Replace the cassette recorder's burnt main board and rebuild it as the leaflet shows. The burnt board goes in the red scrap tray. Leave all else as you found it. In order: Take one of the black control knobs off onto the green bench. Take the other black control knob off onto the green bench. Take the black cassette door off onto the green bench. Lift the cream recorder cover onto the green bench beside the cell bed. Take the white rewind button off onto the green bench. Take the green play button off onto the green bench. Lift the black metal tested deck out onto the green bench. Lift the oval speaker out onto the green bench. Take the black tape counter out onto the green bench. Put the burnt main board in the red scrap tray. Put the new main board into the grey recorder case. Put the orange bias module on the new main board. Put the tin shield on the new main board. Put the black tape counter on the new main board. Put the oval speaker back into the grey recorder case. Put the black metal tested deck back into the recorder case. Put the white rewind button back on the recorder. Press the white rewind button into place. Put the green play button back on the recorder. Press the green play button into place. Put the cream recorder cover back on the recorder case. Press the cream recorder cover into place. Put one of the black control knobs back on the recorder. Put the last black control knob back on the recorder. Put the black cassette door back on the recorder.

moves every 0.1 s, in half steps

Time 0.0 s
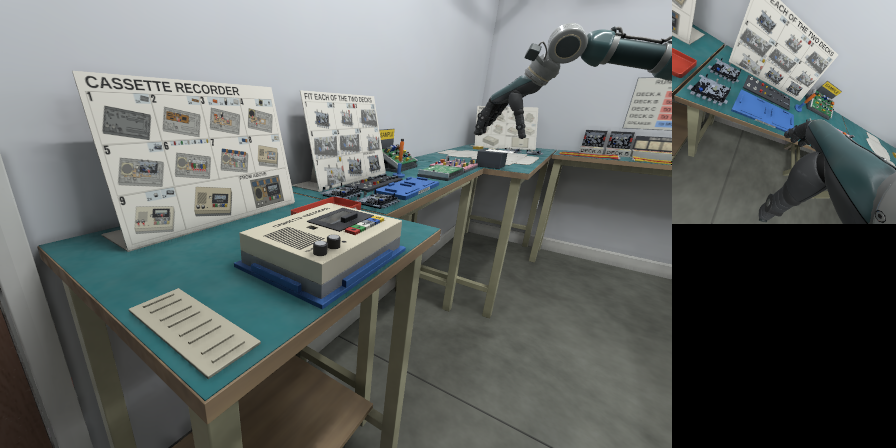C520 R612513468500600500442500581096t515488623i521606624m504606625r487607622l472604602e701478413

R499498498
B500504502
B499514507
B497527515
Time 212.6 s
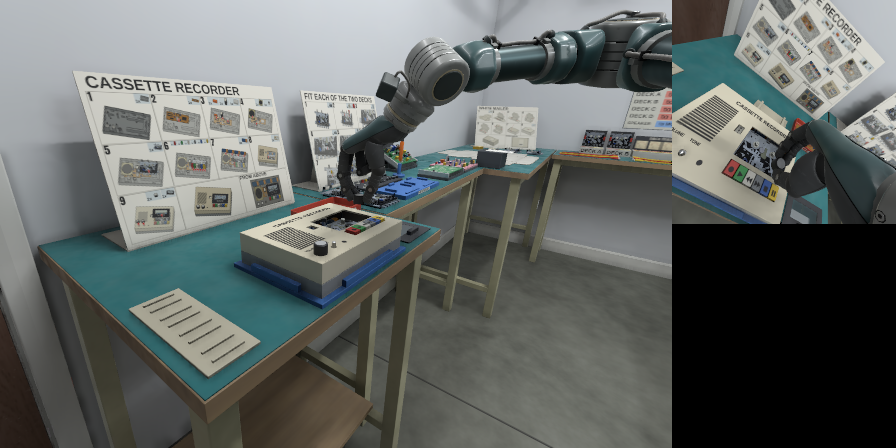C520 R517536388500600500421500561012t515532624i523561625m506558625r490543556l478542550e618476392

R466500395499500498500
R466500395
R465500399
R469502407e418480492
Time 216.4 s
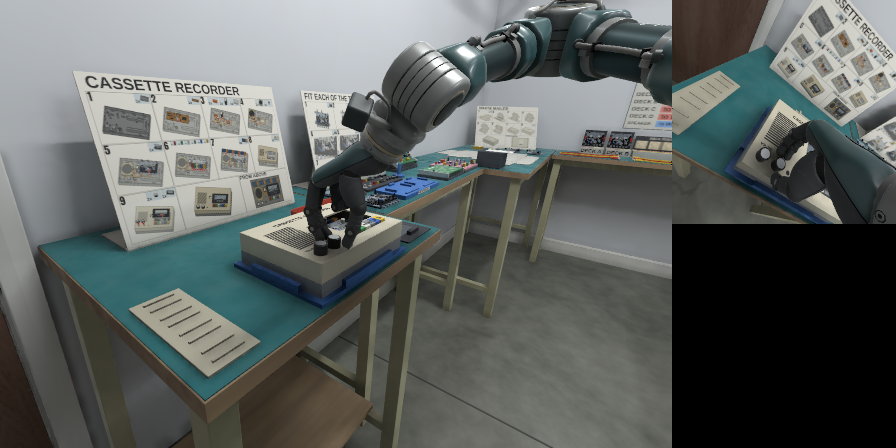C520 R506544357500600500420500561027t515526624i524568625m507568625r490542559l478540553e590473391

R499496498t500503500i500498500m500496500r500499507l500499506
R501474497i500496500
R507452506t500501500i500501500m500499499l501500504e527474497
R530458535t500506499i500498500m500498499r500500501l501500500e566484502
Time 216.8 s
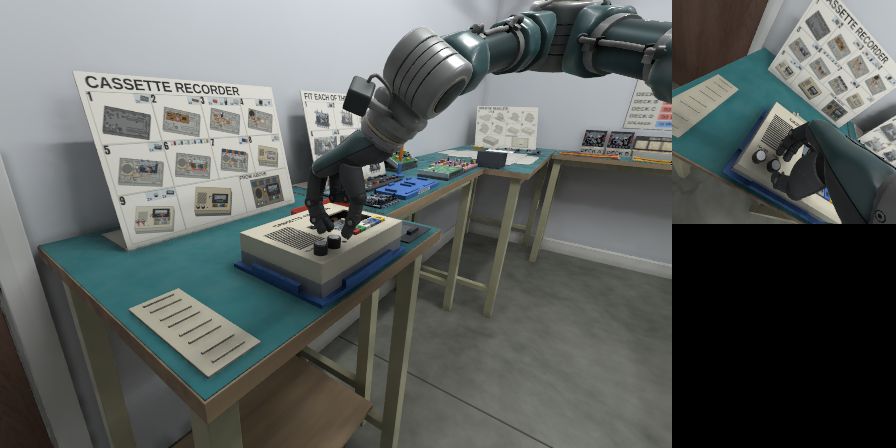C520 R507539358500600500421500561022t515528624i524566625m507565625r490541565l478539559e592470391

R555478568t500501500i499500500m500499500l501500501e605508507
R571492585t500505499i499497500m500496500r500500499l500500499e624530505
R572498587t501509498i499495499m499495499r500500497l500500498e626536498
R569500586t500499500i501501500m500501500r500500501l500500501e622538489
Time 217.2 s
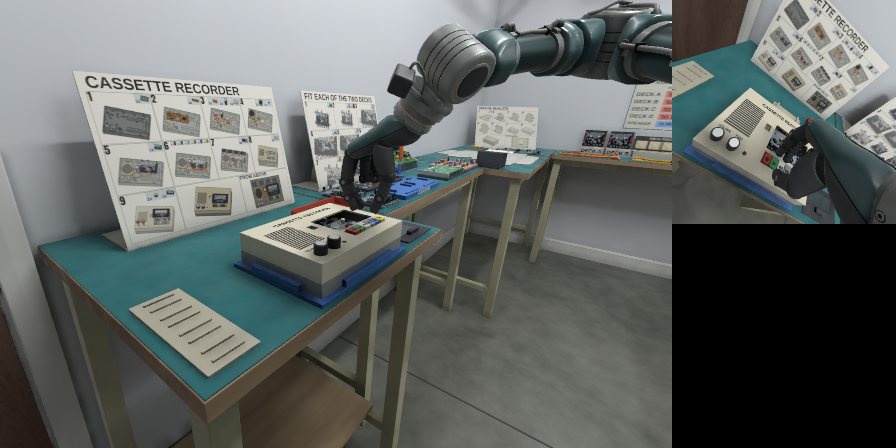C520 R520536375500600500421500561014t515534623i523564625m506561625r490541564l479539558e616474391

R569500586i501501501e611542480
R570498587t499494502r500500502e604544475
R571498589e596546470
R570500587501500502500e585544465
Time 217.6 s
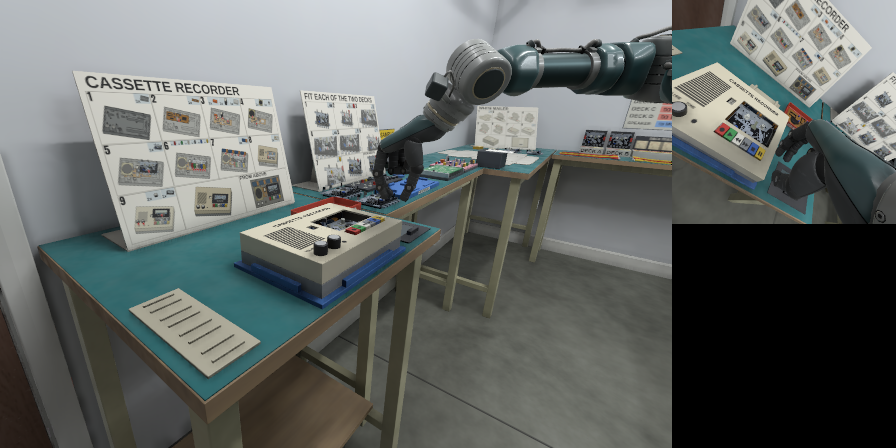C520 R535536394500600500421500561020t515530624i524565626m506564625r490541566l479539560e638483386

R569508584
R553536567
R538566547
R518570523
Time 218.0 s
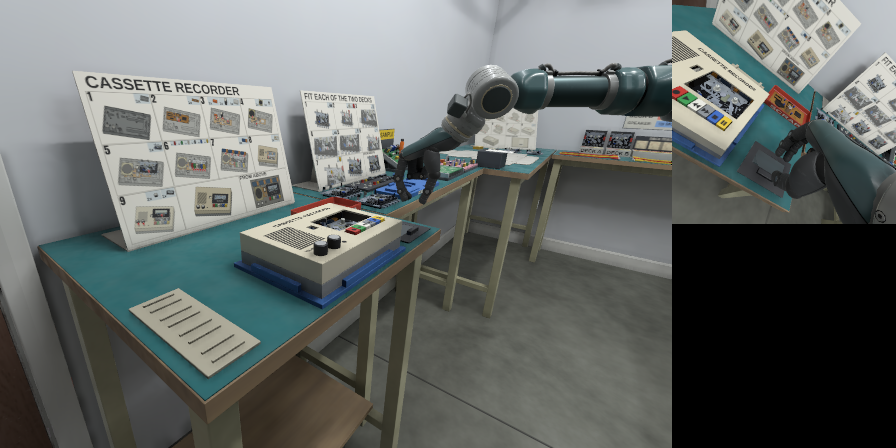C520 R546541408500600499420500561020t515530625i524565626m506564625r490541566l479539560e649491381

R507556506
R501530497
R500510496
hold
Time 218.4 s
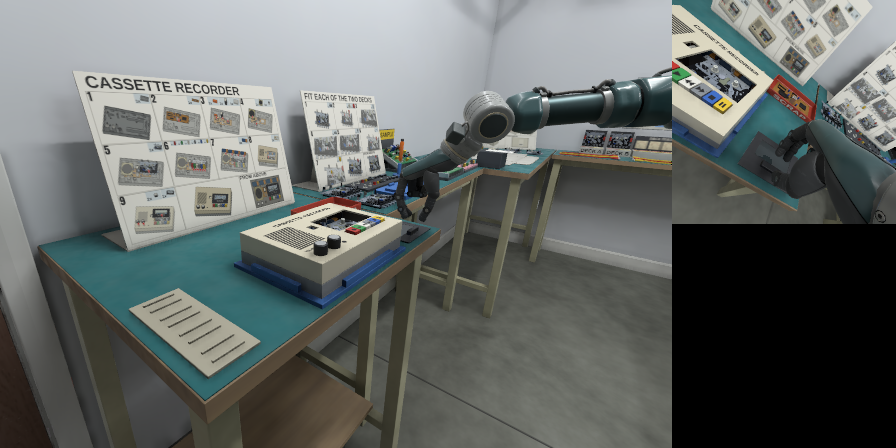C520 R548551410500600500420500560020t515530625i524565626m506564625r490541566l479539560e649492381

hold
R499514498500502500500
R501530497
R501536497
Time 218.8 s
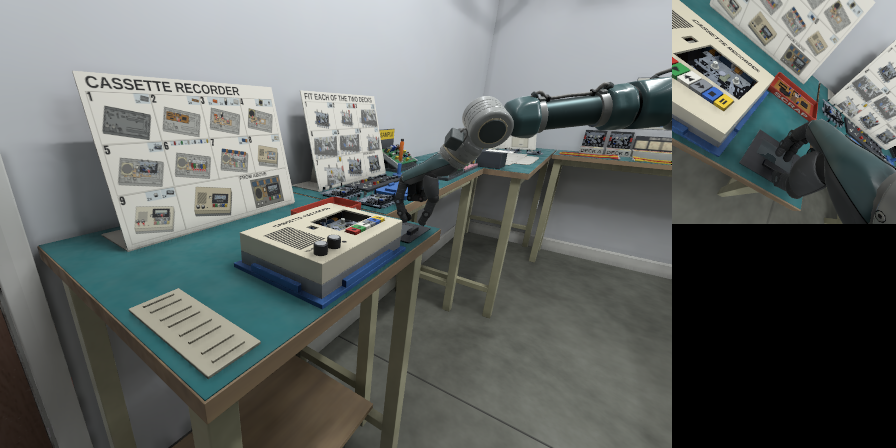C520 R548555409500600500421500561020t515530625i524565626m506564625r490541566l479539560e649492381

R502530499
R501518497
hold
hold
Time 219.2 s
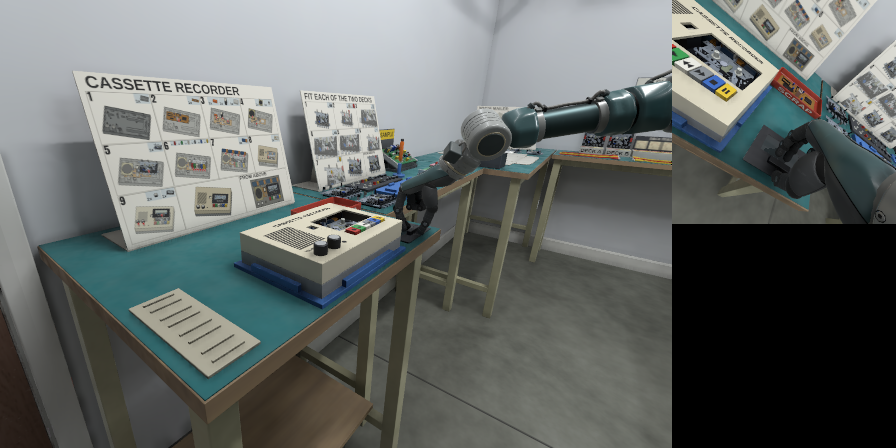C520 R548559410500600500421500561020t515530625i524564626m506564625r490541566l479539560e648492381

Rt500505500i500496500m500498501
Rt500507500i500494500m500496501
Ri500493500m500495500
Rt500507499i500493499m500494499
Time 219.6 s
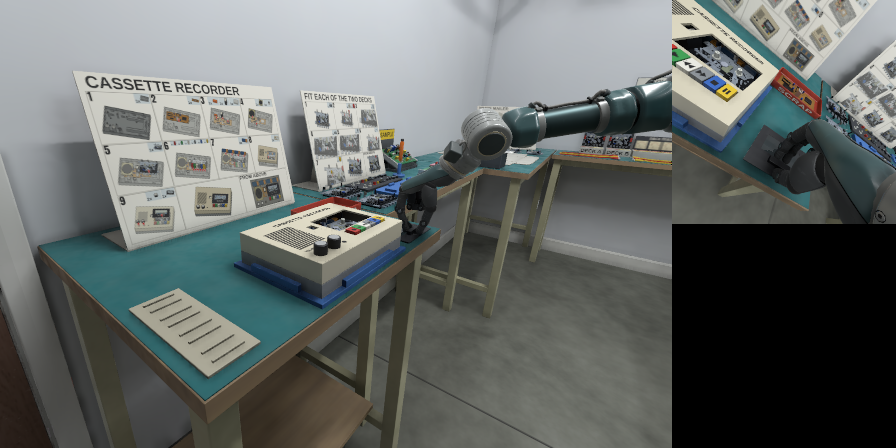C520 R548559409500600500421500561011t514534625i524559626m506560626r490541566l479539560e649492381

Rt501507499i500498499m500494499
Rm500499499
Rt501504499i499496499m500499499l500500499
Rt501509497i499493498m499496498r500500498l500501498
